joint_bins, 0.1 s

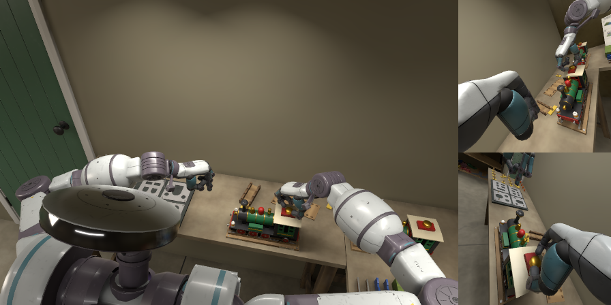R joints 141 81 -117 118 103 -50 -20, 608 -353 164, 0 -1 -100, 64 77 -1, 18, tips 24 32 133, 26 85 135, 9 55 93. L joints 92 46 -63 132 53 -59 41, 605 -33 223, 16 -30 -94, -68 66 -33, 0, tips 30 -55 100, 26 -59 153, 8 -54 93. Torso joints 443. Base. Camera -211 -284 1115, 75 15 -64, 21 -98 1

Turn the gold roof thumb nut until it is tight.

122 122 133 119 148 117 91 37 128 128 128 128 128 128 128 128 128 128 128 128 128 128 128 128 0 128 128 128 128 128 128 128 128 128 128 128 128 128
